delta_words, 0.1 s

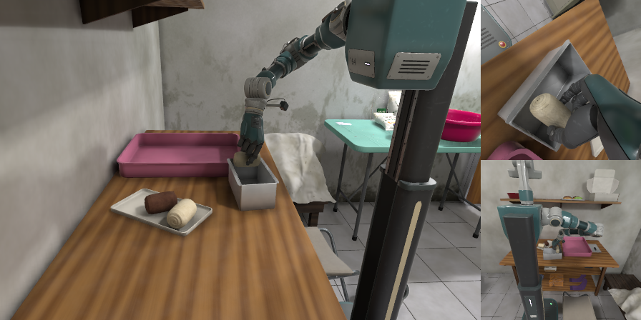R 33 368 949, -32 93 18, 18 25 -95, 23, tips 16 21 124, 16 72 125, 6 45 63, -10 43 56, -22 41 51. Base. Camera 476, 1 37 93, 100 -3 0

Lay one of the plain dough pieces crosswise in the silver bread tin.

R down 31 tipaway 0 close 15t500509498i501490498m500500500r500500500l500500500 B500500500
